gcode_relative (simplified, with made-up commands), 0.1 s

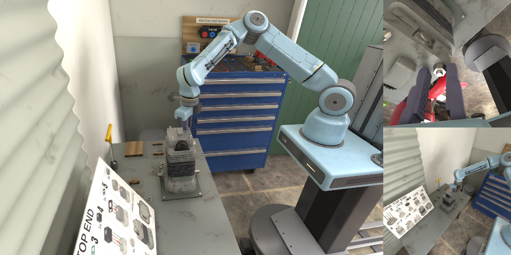R 596 -90 251, 0 0 -100, -59 -81 0, 21. Camera 746 663 691, -18 -84 -51, -98 18 5

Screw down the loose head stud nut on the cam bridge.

G91 G1 X2.1 Y-0.5 Z0.8 A-0.1 B0.0 C11.9 S21.2
